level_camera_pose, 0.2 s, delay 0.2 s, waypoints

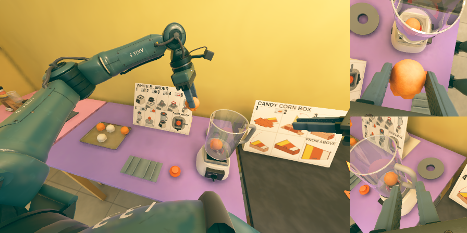R 357 229 240, -45 59 67, 83 -1 56, 21. L 68 235 372, 35 93 -12, -29 -1 -96, 47. Base. Head 15 40. Camera 607, 0 64 77, 100 0 0
R589557310455559567583499556021 L517559343535593488471499404047 B500500500 E500500

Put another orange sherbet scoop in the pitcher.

R589557310454559566582500557021 L531556338526596487459499409045
